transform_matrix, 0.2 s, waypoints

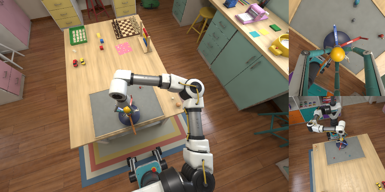R 546 16 151, 0 0 -100, 18 -98 0, 48, tips 0 -28 199, 28 16 199, -27 16 199. Base. Camera 265 -23 926, 40 -13 -91, -31 -95 0
matrix: 0.984 0.177 0.001 0.546 0.177 -0.984 0.004 0.016 0.002 -0.003 -1.000 0.151; gripper: 0.048; thumb: 0.000 -0.028 0.199; index: 0.028 0.016 0.199; middle: -0.027 0.016 0.199
base: 0.000 0.000 0.000

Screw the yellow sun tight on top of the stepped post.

matrix: 0.922 -0.387 0.004 0.546 -0.387 -0.922 0.003 0.016 0.003 -0.005 -1.000 0.152; gripper: 0.033; thumb: 0.000 -0.018 0.196; index: 0.014 0.008 0.196; middle: -0.014 0.008 0.196
